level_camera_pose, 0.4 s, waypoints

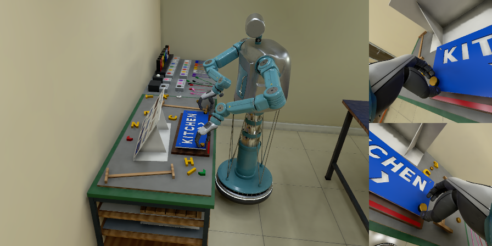R 163 898 1744, 0 100 1, -96 0 26, 41, tips 15 19 124, 23 74 125, 6 75 125. L 124 923 1359, -3 100 -1, 85 3 52, 36, tips 15 -21 124, 24 -72 126, 6 -72 125. Base. Camera 1820, 1 50 86, 100 -2 0
R541725686500600501404500526041t500500500i500500500m500500500 L531731590497600499585503552036t500500500i500500500m500500500 B500500500

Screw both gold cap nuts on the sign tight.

Ri500501500m500501500 L531731590497600497560504580035
